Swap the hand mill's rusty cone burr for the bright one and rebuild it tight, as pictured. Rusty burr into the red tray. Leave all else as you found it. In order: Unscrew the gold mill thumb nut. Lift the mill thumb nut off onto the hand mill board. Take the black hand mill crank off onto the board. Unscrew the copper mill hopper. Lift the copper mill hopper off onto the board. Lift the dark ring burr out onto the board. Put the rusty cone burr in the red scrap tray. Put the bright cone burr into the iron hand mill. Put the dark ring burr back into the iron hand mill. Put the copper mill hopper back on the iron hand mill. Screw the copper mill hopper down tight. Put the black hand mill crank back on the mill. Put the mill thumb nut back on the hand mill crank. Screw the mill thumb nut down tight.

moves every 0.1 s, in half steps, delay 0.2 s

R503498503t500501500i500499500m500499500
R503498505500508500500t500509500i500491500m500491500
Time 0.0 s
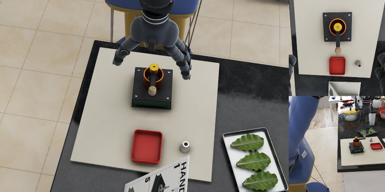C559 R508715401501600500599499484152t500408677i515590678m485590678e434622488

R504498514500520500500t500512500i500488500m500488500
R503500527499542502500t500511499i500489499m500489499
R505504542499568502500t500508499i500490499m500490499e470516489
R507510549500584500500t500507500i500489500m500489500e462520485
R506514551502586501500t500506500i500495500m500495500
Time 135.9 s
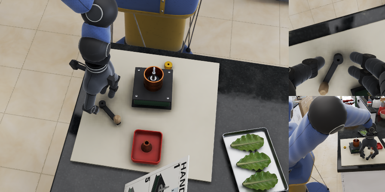C559 R471768405500600500548500588044t500466677i515533678m485533678e398642481

R503508503t500506500i500496500m500495500
R504506501t500506500i500496500m500495500
R503506500t500506500i500496500m500495500
R502504501t500506500i500496500m500495500
R502504501t500506500i500496500m500495500
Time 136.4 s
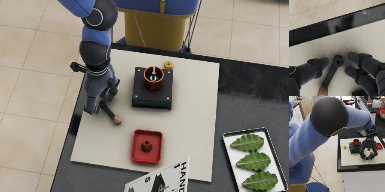C559 R472771405500600500548500587028t500475677i515527678m485526678e398644479

Rt500506500i500496500m500495500
R503500503t500506500i500496500m500495500
Rt500506500i500496500m500495500
Rt500500499i500496501m500499500
Rt500499499i500499500
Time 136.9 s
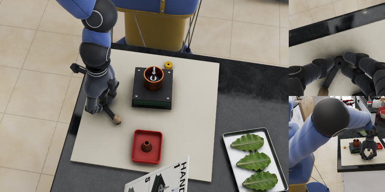C559 R471772406500600500548500587014t500484677i515521678m485519678e398645479

Rt500507497i500497498m500495498
Rt500513495i500494497m500491497
Rt500513496i500493498
Ri500492497m500492497
R502496501500502500500
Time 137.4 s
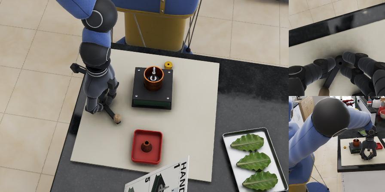C559 R471772406500600500548500587009t500487676i515520678m485517678e398645478

Ri500491497
hold
R503494500
R504488501
R504476501e503488508
R509452505499512502500e507480517
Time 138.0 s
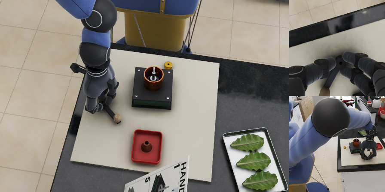C559 R471772405500600500549500587009t500487676i515520678m485517678e398645479

R520426510499526502500e510474522
R541410514500540500500e517472520
R558406519500548500500t500511495i500490497m500491497e526470515
R574414525500552500500t500512494i500489496m500490496e536474508
R584424526500554500500t500514494i500488496m500489496e543478500
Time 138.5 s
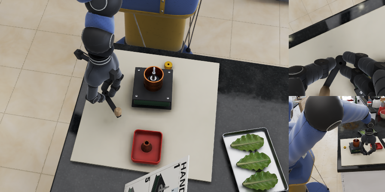C559 R476758407500600500563500578009t500487676i515520678m485517678e400639483

R590434528500554500500e548482494
R593442531500554500500t500513494e549486490
R590456531500552500500e546492484
R580468528500552500500e540500479
R559488520500544500500e525508477
